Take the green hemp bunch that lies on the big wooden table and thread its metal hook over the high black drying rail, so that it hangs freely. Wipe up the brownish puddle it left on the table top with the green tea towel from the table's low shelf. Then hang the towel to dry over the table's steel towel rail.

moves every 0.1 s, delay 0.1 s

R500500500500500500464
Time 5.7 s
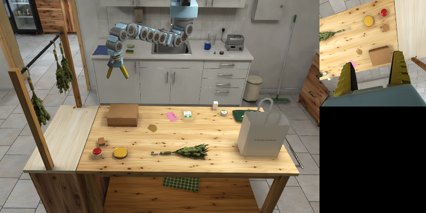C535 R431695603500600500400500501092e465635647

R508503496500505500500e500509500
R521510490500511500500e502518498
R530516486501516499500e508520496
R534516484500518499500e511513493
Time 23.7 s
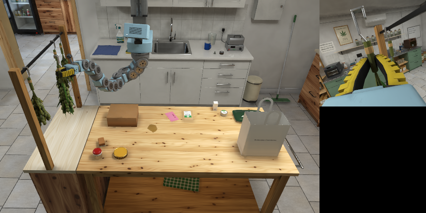C535 R342676580468482407405499533015e381736665

R448498503498496501500
R455500503
R464499503499499499500
R473500502
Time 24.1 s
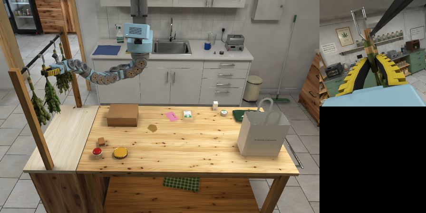C535 R325676580472480406404499529015e367730673

R479498502
R482500501
R484499501
R490499501
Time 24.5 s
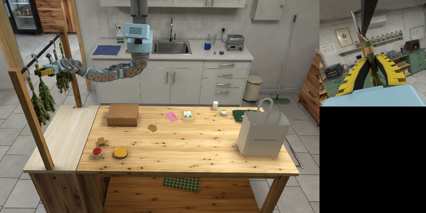C535 R315676581472479406404500528015e361726676

hold
R498500500
hold
R498500500
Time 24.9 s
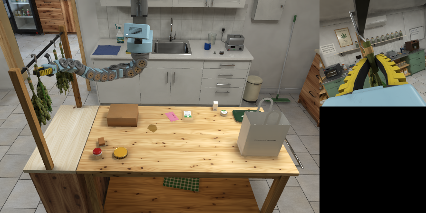C535 R314676580472479406404499528015e360725676

R498504501
R498508501
R498510500
R498510500
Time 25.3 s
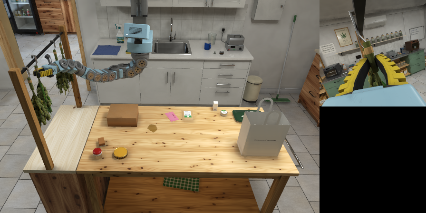C535 R314678581472479406404499529015e360727676

R499511500
R499510500
R499505499e500502503
R499502499500500499527e499498502
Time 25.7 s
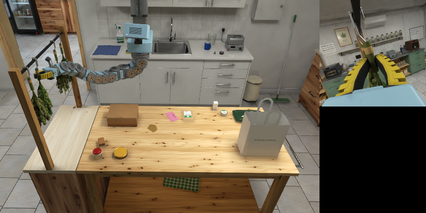C535 R314682581472479406404500529015e360732676

hold
R500501500500500500500
hold
R502499502
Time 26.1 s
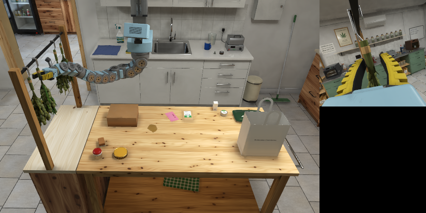C535 R313682581472479406404500529041e360731676

R506501508
R511503515
R522504516
R534505513
